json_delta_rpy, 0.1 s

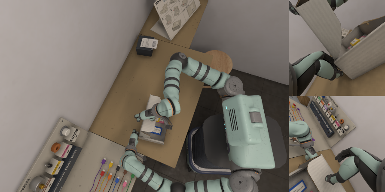R 555 -48 1065, 11 0 -99, 99 3 11, 52, tips 13 7 104, 17 71 105, 4 73 105. L 619 -6 857, -7 -41 -91, -2 91 -41, 3, tips 12 -32 104, 18 -47 106, 3 -47 105. Base. Camera 483 184 1977, 8 -37 -93, -100 -3 -8

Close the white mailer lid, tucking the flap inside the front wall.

{"right": {"position": {"x": 2.1, "y": 0.7, "z": -2.1}, "rotation": {"roll": 0.0, "pitch": -0.7, "yaw": 0.1}, "grip": 0.60, "thumb": {"thumb_x": 0.0, "thumb_y": -4.3, "thumb_z": 0.0}, "index": {"index_x": 0.0, "index_y": 1.9, "index_z": 0.0}, "middle": {"middle_x": 0.1, "middle_y": -2.3, "middle_z": 0.0}}, "left": {"position": {"x": -1.4, "y": -1.7, "z": 0.7}, "grip": 0.04}}
